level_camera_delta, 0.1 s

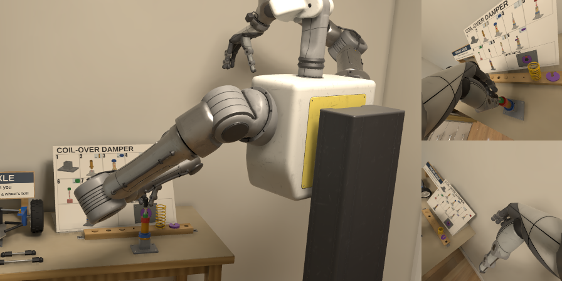R 103 150 1879, 0 100 0, -65 0 76, 104, tips 9 -10 133, 25 112 135, 7 113 135, -11 113 131. L -164 568 1683, 0 100 0, 84 0 -54, 14, tips 16 -36 135, 26 -66 136, 7 -66 135, -11 -44 71. Base. Camera 734, 1 21 98, 100 -6 0

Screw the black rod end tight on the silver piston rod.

R500500500t500500500 L500500500500505500486t501495500i500506500m500505500r500500500 B500500500
